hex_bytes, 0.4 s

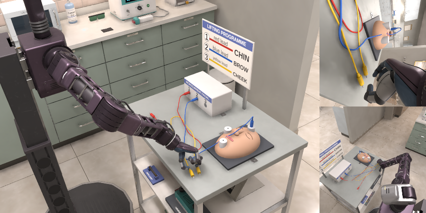R 57 903 864, 18 80 -58, 95 0 30, 12, tips 14 22 90, 14 57 92, 5 36 62, -8 33 55, -17 33 50. Base. Camera 938, -4 57 82, 100 8 0

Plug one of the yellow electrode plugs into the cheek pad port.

8887B48AA83C80E85EDA0800800800800800800800800800800800800800800800800800800
